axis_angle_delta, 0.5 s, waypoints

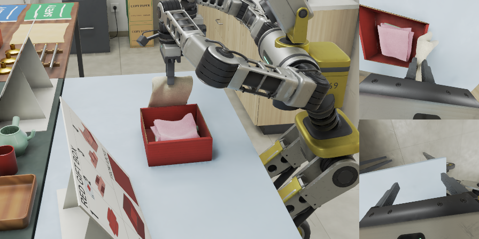R 327 -399 113, -1 0 -100, -99 -10 1, 108. L 417 47 170, 1 1 -100, 10 -99 0, 13. Base. Camera 467 1355 739, -5 -88 -48, -100 6 -1

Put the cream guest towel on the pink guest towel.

left position: -0.8 7.9 -2.5; rotation: 0.63 0.77 0.11 0.4; gripper: 0.9
base: 0.0 0.0 0.0
